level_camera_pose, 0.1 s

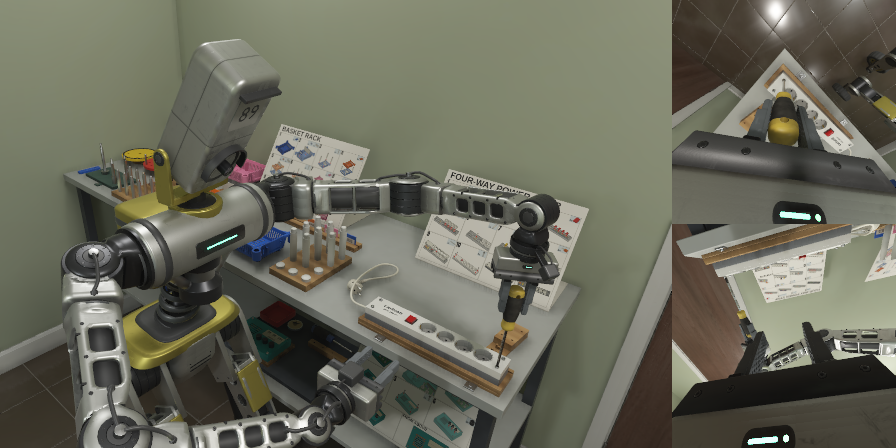R 119 647 720, 62 0 78, -78 1 62, 50. L 389 576 815, 0 100 -1, -99 0 13, 33. Base. Camera 793, 2 45 89, 100 -5 0
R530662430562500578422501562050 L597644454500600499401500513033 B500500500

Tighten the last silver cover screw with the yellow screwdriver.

R530662430562500579421501562050 L597644454500600500417500556023
